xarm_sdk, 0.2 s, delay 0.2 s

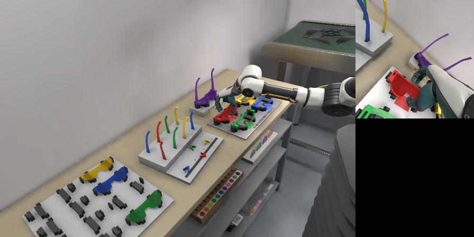R 491 -475 47, 0 -2 -100, 92 -39 1, 44, tips 15 18 124, 24 76 125, 7 76 125, -10 41 65, -22 39 60. Base. Camera 355 517 697, 29 -77 -56, -95 -30 -9
arm.set_servo_cartesian([491.1, -475.3, 46.9, 179.5, 0.8, 67.3])
arm.set_gripper_position(386)
arm.move_thumb(14.8, 17.6, 124.4)
arm.move_index(24.2, 76.1, 125.1)
arm.move_middle(6.6, 76.2, 125.5)
arm.move_ring(-10.1, 40.9, 65.2)
arm.move_little(-21.6, 39.2, 59.8)
base.move(0.0, 0.0, 0.0)

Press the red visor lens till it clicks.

arm.set_servo_cartesian([468.2, -467.6, 45.9, 179.8, 0.1, 67.3])
arm.move_thumb(14.8, 17.0, 124.4)
arm.move_middle(6.6, 75.8, 125.6)
arm.move_ring(-10.1, 39.9, 66.0)
arm.move_little(-21.3, 39.2, 60.0)
base.move(-0.1, -0.1, 0.0)
